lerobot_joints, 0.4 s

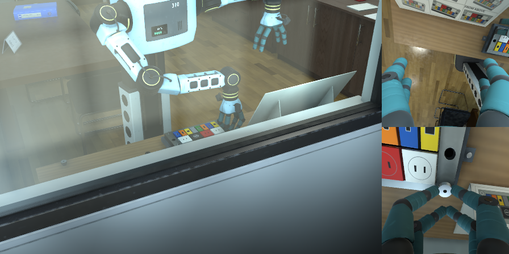R joints 44 -6 -78 72 -143 88 165, 393 104 62, 8 0 -100, 4 100 0, 14, tips 18 -15 130, 19 15 131, -19 7 128, -19 -4 127. L joints 118 98 -103 133 -83 103 -54, 322 361 337, 0 0 -100, 0 -100 0, 112, tips 19 66 131, 19 -66 131, -19 -66 131, -19 66 131. Torso joints 788. Base. Camera 1537 -896 966, -71 49 -51, 59 81 -3
{"right_j1.pos": 44.4, "right_j2.pos": -5.6, "right_j3.pos": -77.6, "right_j4.pos": 71.9, "right_j5.pos": -142.7, "right_j6.pos": 87.6, "right_j7.pos": 165.1, "right_grip.pos": 12, "right_thumb_x.pos": 18.2, "right_thumb_y.pos": -15.4, "right_thumb_z.pos": 130.1, "right_index_x.pos": 18.6, "right_index_y.pos": 14.7, "right_index_z.pos": 130.6, "right_middle_x.pos": -18.6, "right_middle_y.pos": 6.9, "right_middle_z.pos": 127.6, "right_ring_x.pos": -18.6, "right_ring_y.pos": -4.3, "right_ring_z.pos": 127.3, "left_j1.pos": 117.5, "left_j2.pos": 97.6, "left_j3.pos": -102.8, "left_j4.pos": 132.8, "left_j5.pos": -82.6, "left_j6.pos": 103.0, "left_j7.pos": -53.7, "left_grip.pos": 100, "left_thumb_x.pos": 18.6, "left_thumb_y.pos": 66.1, "left_thumb_z.pos": 131.0, "left_index_x.pos": 18.6, "left_index_y.pos": -66.1, "left_index_z.pos": 131.1, "left_middle_x.pos": -18.6, "left_middle_y.pos": -66.1, "left_middle_z.pos": 131.0, "left_ring_x.pos": -18.6, "left_ring_y.pos": 66.1, "left_ring_z.pos": 131.0, "t1.pos": 788.0, "forward.pos": 0.0, "left.pos": 0.0, "turn_left.pos": 0.0}

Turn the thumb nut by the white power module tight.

{"right_j1.pos": 46.6, "right_j2.pos": -5.2, "right_j3.pos": -79.9, "right_j4.pos": 72.3, "right_j5.pos": -139.4, "right_j6.pos": 85.9, "right_j7.pos": 151.2, "right_grip.pos": 20, "right_thumb_x.pos": 18.2, "right_thumb_y.pos": -20.4, "right_thumb_z.pos": 130.4, "right_index_x.pos": 18.6, "right_index_y.pos": 20.0, "right_index_z.pos": 131.1, "right_middle_x.pos": -18.6, "right_middle_y.pos": 11.9, "right_middle_z.pos": 128.2, "right_ring_x.pos": -18.6, "right_ring_y.pos": -9.2, "right_ring_z.pos": 127.9, "left_j1.pos": 117.5, "left_j2.pos": 97.7, "left_j3.pos": -102.8, "left_j4.pos": 132.7, "left_j5.pos": -82.6, "left_j6.pos": 103.0, "left_j7.pos": -53.7, "left_grip.pos": 100, "left_thumb_x.pos": 18.6, "left_thumb_y.pos": 66.1, "left_thumb_z.pos": 131.0, "left_index_x.pos": 18.6, "left_index_y.pos": -66.1, "left_index_z.pos": 131.1, "left_middle_x.pos": -18.6, "left_middle_y.pos": -66.1, "left_middle_z.pos": 131.1, "left_ring_x.pos": -18.6, "left_ring_y.pos": 66.1, "left_ring_z.pos": 131.0, "t1.pos": 788.1, "forward.pos": 0.0, "left.pos": 0.0, "turn_left.pos": 0.0}
